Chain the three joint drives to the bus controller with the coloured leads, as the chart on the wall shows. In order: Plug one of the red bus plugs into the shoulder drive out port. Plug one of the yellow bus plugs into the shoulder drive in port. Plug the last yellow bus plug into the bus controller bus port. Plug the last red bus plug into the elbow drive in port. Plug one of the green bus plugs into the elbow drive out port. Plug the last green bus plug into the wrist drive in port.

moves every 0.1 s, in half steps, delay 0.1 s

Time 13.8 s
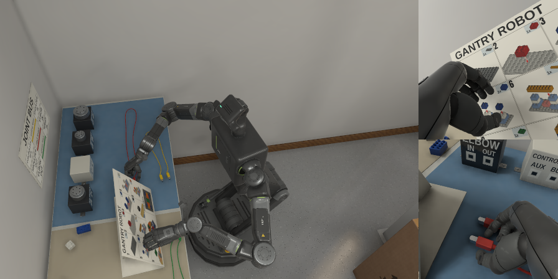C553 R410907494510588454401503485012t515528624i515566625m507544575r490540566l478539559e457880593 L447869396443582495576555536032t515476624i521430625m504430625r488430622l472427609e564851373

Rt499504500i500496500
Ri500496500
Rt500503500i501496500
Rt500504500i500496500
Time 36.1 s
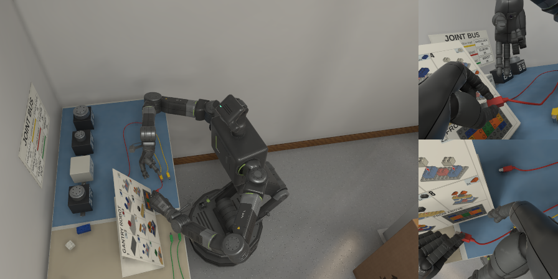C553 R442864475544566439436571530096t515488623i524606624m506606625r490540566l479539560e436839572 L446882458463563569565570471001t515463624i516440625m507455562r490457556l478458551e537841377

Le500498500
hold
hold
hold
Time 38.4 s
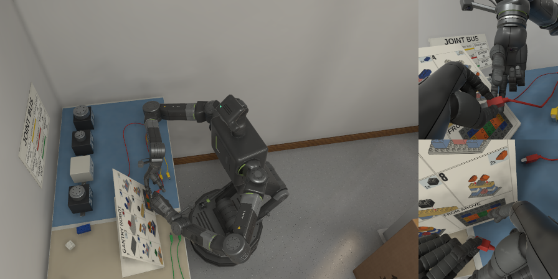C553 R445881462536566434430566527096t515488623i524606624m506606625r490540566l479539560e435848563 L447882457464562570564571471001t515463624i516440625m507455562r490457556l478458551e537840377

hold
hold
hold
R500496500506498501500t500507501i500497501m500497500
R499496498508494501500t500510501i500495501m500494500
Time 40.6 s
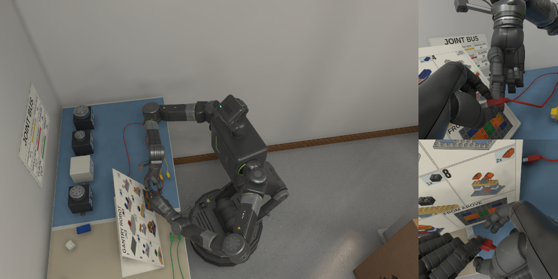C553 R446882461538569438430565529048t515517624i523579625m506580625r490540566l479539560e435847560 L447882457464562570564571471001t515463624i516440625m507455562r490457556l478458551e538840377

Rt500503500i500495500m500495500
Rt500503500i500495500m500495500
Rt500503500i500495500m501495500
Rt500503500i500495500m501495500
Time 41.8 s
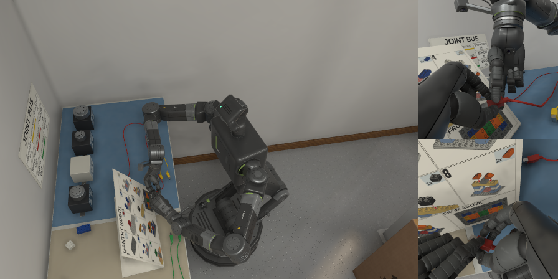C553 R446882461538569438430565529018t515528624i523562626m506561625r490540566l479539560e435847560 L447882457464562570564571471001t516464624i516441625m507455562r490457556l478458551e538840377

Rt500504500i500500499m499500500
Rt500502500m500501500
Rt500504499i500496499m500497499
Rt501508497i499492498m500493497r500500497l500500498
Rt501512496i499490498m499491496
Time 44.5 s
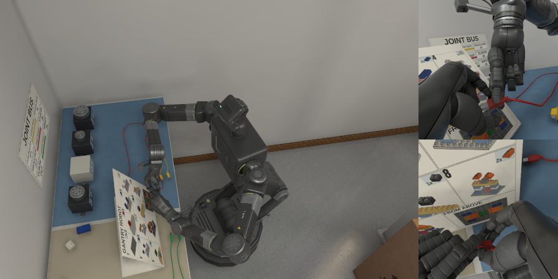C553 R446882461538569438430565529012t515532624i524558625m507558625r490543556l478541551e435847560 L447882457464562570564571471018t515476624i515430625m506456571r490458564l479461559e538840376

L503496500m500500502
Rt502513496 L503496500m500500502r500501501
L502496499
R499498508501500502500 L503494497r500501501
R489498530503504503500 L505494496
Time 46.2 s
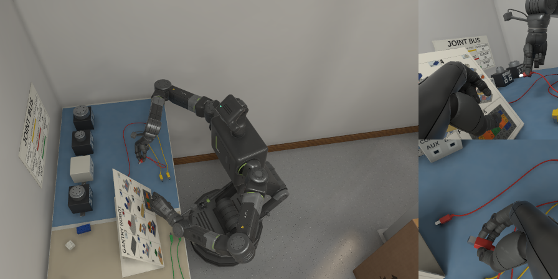C553 R421881513502583444435544562011t515532624i524558625m507558625r490543556l478541551e448842601 L449878453464562570564571471018t515476624i515430625m506457574r490460566l479461560e542835375

R455496602510520512500 L506490492
R455496605510522512500 L506492492
R455496605512522511500t503513496 L506490492
R455496605512522511500 L506492492
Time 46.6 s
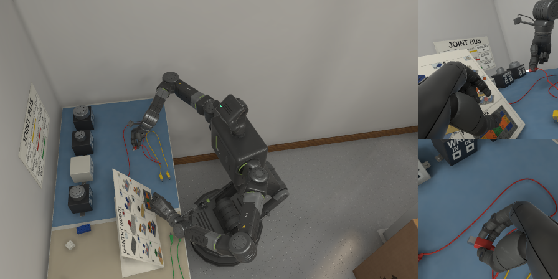C553 R412881534488586450441534573011t515532624i524558625m507558625r490543556l478541551e458840613 L450876451464562570564571471018t515476624i515430625m506457574r490460566l479461560e543834375

R454498604510520512500 L506492492
R455498602510520512500 L506492492
R454498601510520512500 L506492492
R454496604510522512500 L505492493
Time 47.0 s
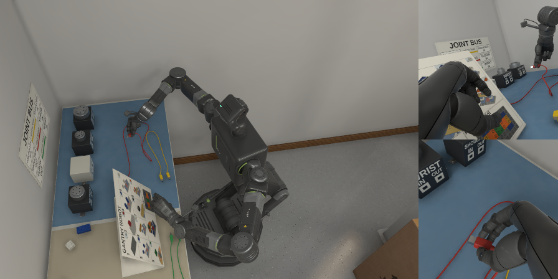C553 R402881555475588459450525583011t516531624i524558626m507558625r490543556l478541551e467839621 L451875450464562570564571470018t515476624i515430625m506457574r490460566l479461560e545833375

R454498604510522512500 L505492493
R452496602512522511500 L505492493
R454498601512520511500 L505494493
R454496601510520512500 L502496493
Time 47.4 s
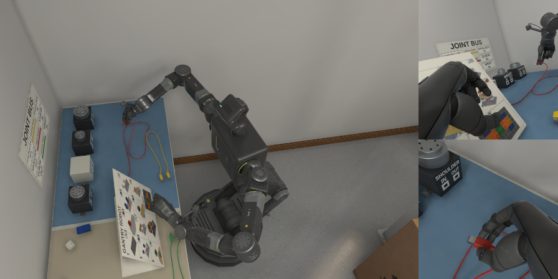C553 R392881577463588470461515591011t516531624i524558626m507557625r490543556l478541551e473838625 L452873448464562570564571470018t515476624i515430625m506457574r490460566l479461560e546831374

R454498601512520514500 L502496493
R456498600510520512500 L503494495
R458498593510520512500 L503496495
R465496576508516509500 L505496496
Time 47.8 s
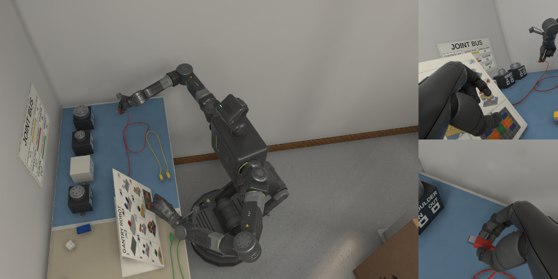C553 R382881597453586482473506596011t516531624i524558626m507557625r490543556l478541551e476837627 L452873447464562570564571470018t515476624i515430625m506457574r490460566l479461560e547831374

R477496553506512508500
R489496527 L503496497
hold
hold
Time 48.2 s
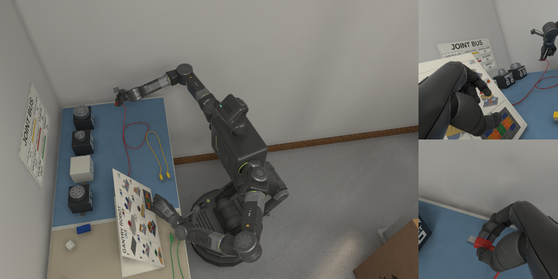C553 R376881610447584489481501598011t516531624i524558626m507557625r490543556l478541551e476837627 L452872447464562570564571470018t515476624i515430625m506457574r490460566l479461560e547830374

hold
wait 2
R500498497
R501496494 L502500496
hold
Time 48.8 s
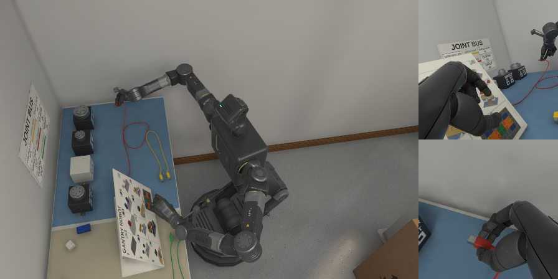C553 R376881610447584490481501598011t516531624i524558626m507557625r490543556l478541551e476838627 L452872447464562570564571470018t515476624i515430625m506457574r490460566l479461560e547830374

hold
R502498499t501513496m499495497
hold
hold
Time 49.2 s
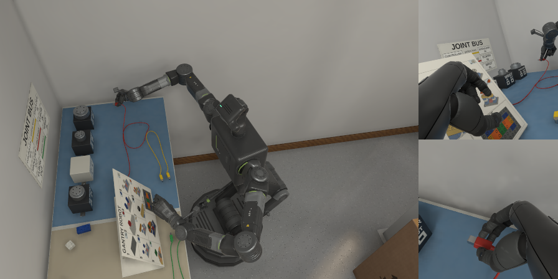C553 R376881609447584490481501598011t516531624i524558626m506558625r490543556l478541551e476838627 L452872447464562570564571470018t515476624i515430625m506457574r490460566l479461560e547830374

R489506496502500499500
R474518493502500496500
R458532491501500494500 L500498497
R449540488499500493500e452514467
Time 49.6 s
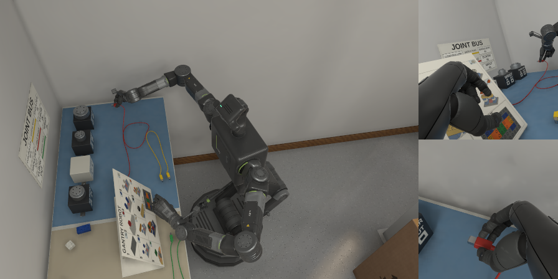C553 R373884609449585490481500598012t515532624i524558626m506558625r490543556l478541551e473839625 L453872447464562570564571470018t515476624i515430625m506457574r490460566l479461560e547830374

R446542488501500492500e445512460
R446540488501500492500 Le500494500
R446540488501500492500
R446542488502500493500
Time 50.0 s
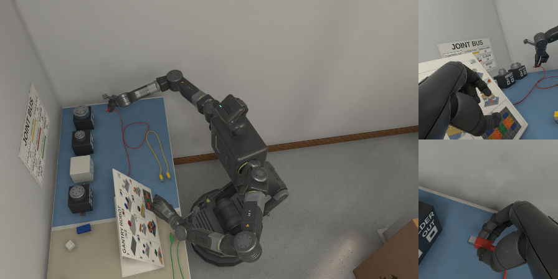C553 R362893607454588490481502598012t515532624i524558626m506558625r490543556l478541551e463841618 L452872447464562570564571470018t515476624i515430625m506457574r490460566l479461560e547830374

R450538490501500494500
R460532489501500494500
R476518494
R492506496
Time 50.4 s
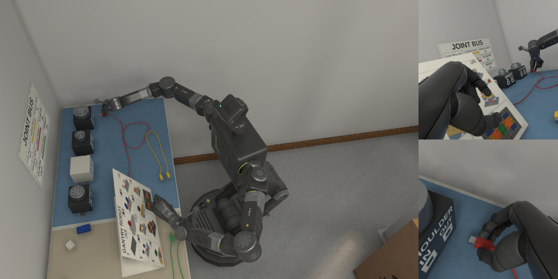C553 R352901605459590490481503598012t515532624i524558626m506558625r490543556l478541551e453845608 L452872447464562570564571470018t515476624i515430625m506457574r490460566l479461560e547830374

hold
hold
hold
Ri498492497m500495498
hold
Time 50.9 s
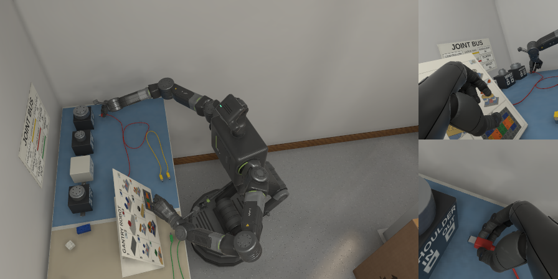C553 R351901605458590490481502598012t515532624i524558626m506558625r490543556l478541551e452846606 L452872447464562570564571470018t515476624i515430625m506457574r490460566l479461560e547830374

R490496498500502503500
R475496495498502504500
R468496493498502504500
R472496492
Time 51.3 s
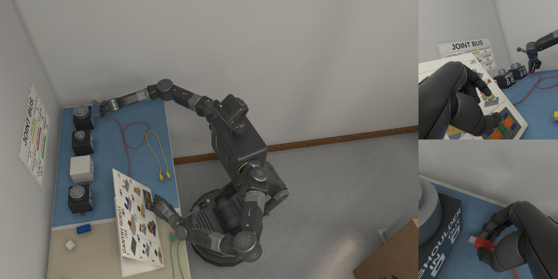C553 R348901605457590490482503598011t515532624i524558625m506558625r490543556l478541551e450846604 L452872447464562570564571470018t515476624i515430625m506457574r490460566l479461560e547830374

R479494494500502503500
R485494494
R489494496
R490496498
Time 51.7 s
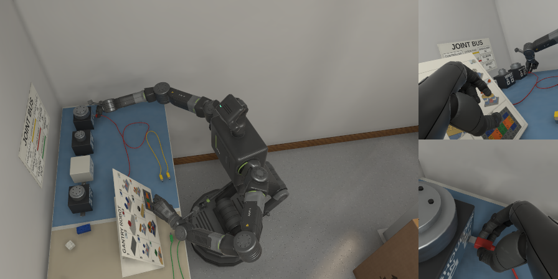C553 R343901603456589490483503599011t515532624i524558625m506558625r490543556l478541551e447847598 L452872447464562570564571470018t515476624i515430625m506457574r490460566l479461560e547830374

hold
hold
hold
R499498498
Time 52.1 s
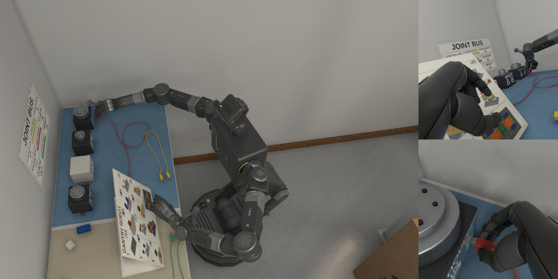C553 R342901604456589490483503599011t514531624i524557625m506558625r490543556l478541551e446847596 L452872447464562570564571470018t515476624i515430625m506457574r490460566l479461560e547830374

hold
hold
R497496497
R495496494500504500500
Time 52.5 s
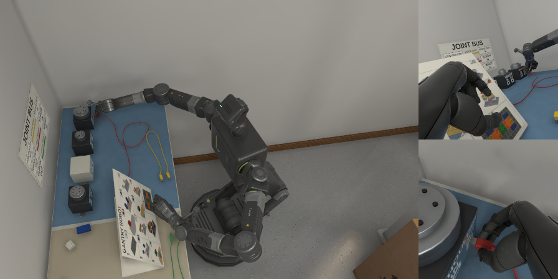C553 R342901604456589490483503599011t514531624i524557625m506558625r490543556l478541551e446847596 L452872447464562570564571470018t515476624i515430625m506457574r490460566l479461560e547830374

R492496494500506500500t505514496
R491496492500506500500
hold
hold
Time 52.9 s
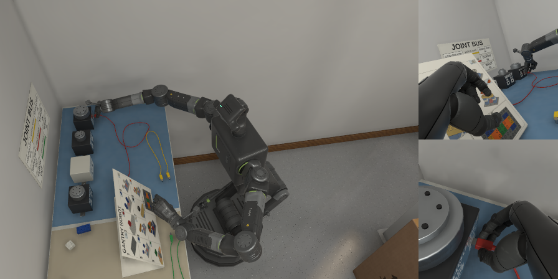C553 R341901603456589492487503599011t513531624i523557625m506558625r490543556l478541551e444847593 L452872447464562570564571470018t515476624i515430625m506457574r490460566l479461560e547830374

R497498497
hold
hold
R500496497t504509498i499496499m500496499
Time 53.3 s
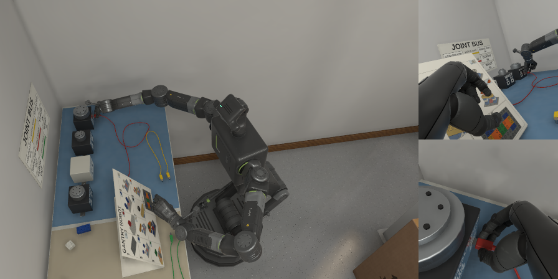C553 R341901603456589492487503599011t513531624i523557625m506558625r490543556l478541551e444847592 L452872447464562570564571470018t515476624i515430625m506457574r490460566l479461560e547830374

R503496497t501502500i500499500m500499500
R503496497t500499500i500501500m500501500
R506496498498502501500t500499500i500501500m500502500
R509498498495506504500t500498500i500502500m500502500
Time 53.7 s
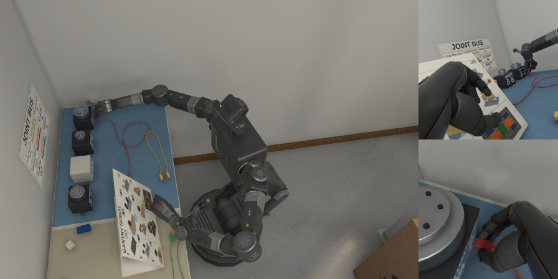C553 R341901603456589492487503599014t513530624i524558625m507559625r490543556l478541551e444847593 L452872447464562570564571470018t515476624i515430625m506457574r490460566l479461560e547830374

R516498500492512506500i500502500m500502500
R521498500488518507500
R525498502485522510500t500501500
R525500502482524510500
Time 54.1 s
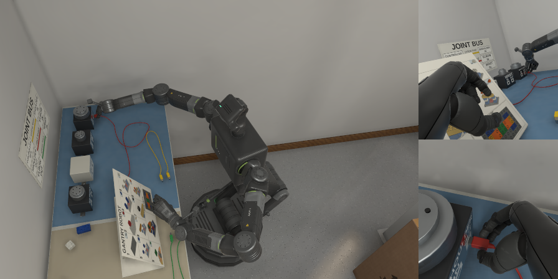C553 R344901603451587490496509600018t513528624i524560625m507562625r490543556l478541551e446847596 L452872447464562570564571470018t515476624i515430625m506457574r490460566l479461560e547830374

R524502501484524508500m500501500
R520500499486522509500t501500500i500503500m500502500r500499502l501498503
R516498500490516506500t501500500r500498506l500498505
Ri500503500m500502500r500498505l500499504
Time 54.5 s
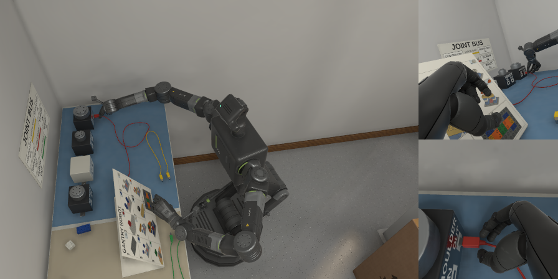C553 R347901603444582490510519598018t514529624i524562625m507563625r490542557l479540552e448847600 L452872447464562570564571470018t515476624i515430625m506457574r490460566l479461560e547830374

R507496499498502501500t501500500r500498507l500499502
Rl500500502
R503498500r500500504
Rr500500502
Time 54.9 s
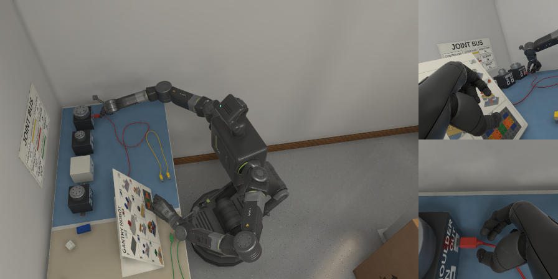C553 R348901603443582490512521597020t515529624i524564625m507564625r490540564l478539556e449847601 L452872447464562570564571470018t515476624i515430625m506457574r490460566l479461560e547830374

Rl501500502
R502496499t500505500i500495500m500495500l501500503
hold
R500496497i500495500m500495500
R499496498t500504500i500495500m500495500
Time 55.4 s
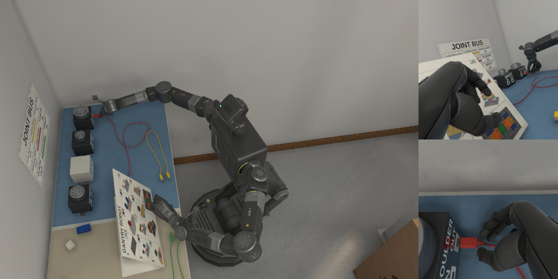C553 R348902603443582490512521597013t515533624i524561626m507561625r490540566l479539559e449848601 L452872447464562570564571470018t515476624i515430625m506457574r490460566l479461560e547830374

Rt500504500i500495500m500495500
Rt500504500i500495500m500495500
R500496497t500502500i500494500m500494500
Rt500499500i500499500m500494500
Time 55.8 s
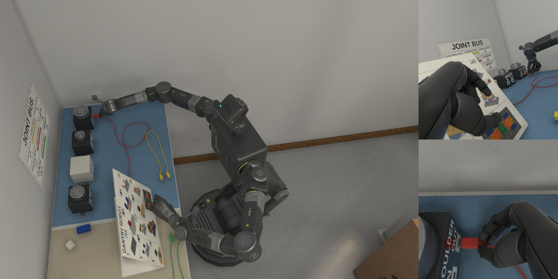C553 R348902603443582490512520597005t515536625i524556626m507556626r490540566l479539560e448848600 L452872447464562570564571470018t515476624i515430625m506457574r490460566l479461560e547830374

R497496497m500493499
Rt500502499i500499499
R496496495t502517495i498490497m499493496r500500499l500500499
R496496495t504530488i496484494m498488492r500500497l500500497
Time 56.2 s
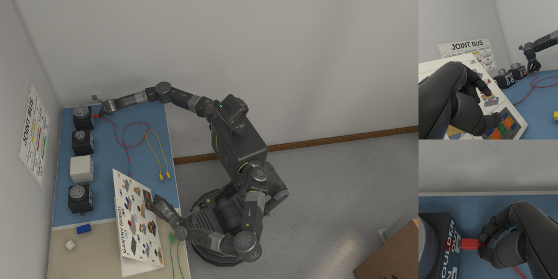C553 R348902604444582490512520597004t514534625i524554626m507551626r490540566l479539560e448848600 L452872447464562570564571470018t515476624i515430625m506457574r490460566l479461560e547830374

R493496495500502500500t506539480i494479490m497483488
R489498491500506500500r500500497
R487498485498510501500m498483489r500500497l501501498
R483496480498510501500i494481491l501501498
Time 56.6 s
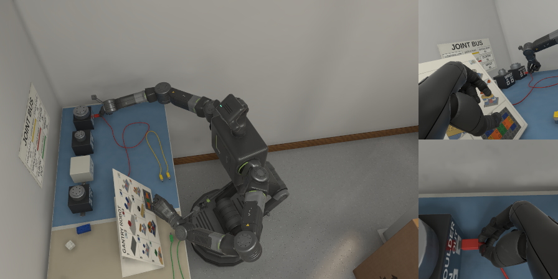C553 R347902604444582492515520597000t513538624i524551626m507551625r490540563l479540557e447848598 L452872447464562570564571470018t515476624i515430625m506457574r490460566l479461560e547830374

R479496478498508501500r500500497l501501498
R478496477498508501500t507536481m498482489r500500497l500500498
R478498477498506501500l500500498
R481498480500502503500i494480491r500501498l500500498
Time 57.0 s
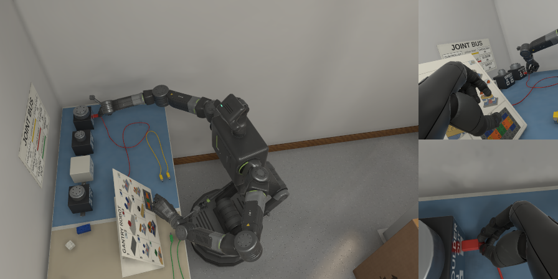C553 R346901603444583496523520595000t513538624i525551626m506551625r491540560l479541554e444848593 L453872447464562570564571470018t515476624i515430625m506457574r490460566l479461560e547830374

Rt507536481l500501498
Ri494480490r499501498
Ri495479490r499501499l500501498
Rr499501499
